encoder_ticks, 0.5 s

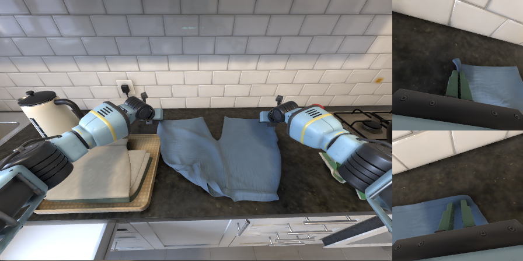R joints 87 31 -76 45 60 -42 24, 758 -364 929, 67 -3 -75, -4 -100 0, 16. L joints 86 24 -72 59 56 -49 34, 738 189 954, 64 -18 -75, -11 -98 14, 3. Torso joints 483. Base. Head 0 42. Camera 140 1 1413, 74 0 -67, 0 -100 0
3035,2401,1188,2562,2727,1566,2316,16,3026,2327,1227,2718,2686,1488,2430,3,483,0,0,2048,2048,2525

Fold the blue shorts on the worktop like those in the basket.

3052,2437,1195,2638,2717,1517,2348,9,3025,2328,1227,2720,2685,1488,2432,0,483,0,0,2048,2048,2525
